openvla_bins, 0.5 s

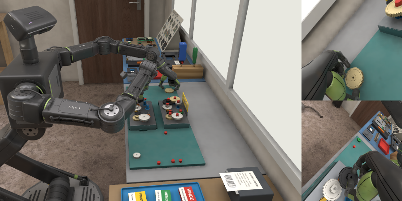R -59 -12 1305, -2 87 49, -27 -48 84, 6, tips 17 32 107, 18 60 109, 6 45 63, -10 43 56, -22 42 51. L 105 -62 1524, -2 87 48, -97 -14 20, 36, tips 15 -12 112, 15 -82 114, 6 -44 74, -10 -40 66, -22 -39 59. Base. Camera 715, 2 -87 -49

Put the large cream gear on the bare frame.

127 132 130 128 128 128 0 128 128 128 128 128 128 128 128 128 128 128 128 128 128 128 128 133 132 128 128 128 86 128 126 126 128 129 127 128 128 129 128 127 128 128 128 128 128 128 128
